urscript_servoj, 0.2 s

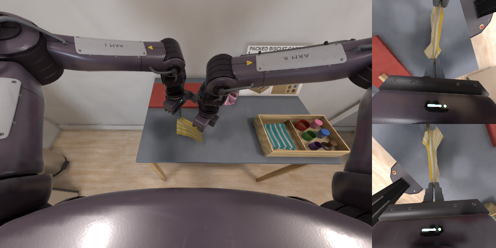R joints 112 29 -111 116 -69 10 121, 414 -69 160, 4 6 -100, 82 -57 0, 4. L joints 109 17 -112 92 -71 20 41, 484 33 161, -4 -6 -100, -83 56 0, 4. Torso joints 727. Base. Head 0 56. Camera 127 0 625, 55 0 -83, 0 -100 0
servoj([1.9496, 0.5005, -1.9325, 2.0262, -1.2090, 0.1793, 2.1130]) # right
rq_move(246) # right
servoj([1.8985, 0.2965, -1.9472, 1.6110, -1.2312, 0.3464, 0.7177]) # left
rq_move(246) # left
set_torso([0.727])
set_base([0.000, 0.000, 0.0000])
set_head([0.0005, 0.9782])

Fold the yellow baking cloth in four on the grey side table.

servoj([1.9672, 0.5367, -1.9383, 2.0565, -1.2071, 0.1939, 1.9851]) # right
servoj([1.8928, 0.3353, -1.9042, 1.6964, -1.2544, 0.3107, 0.8858]) # left
set_base([0.000, 0.000, 0.0002])
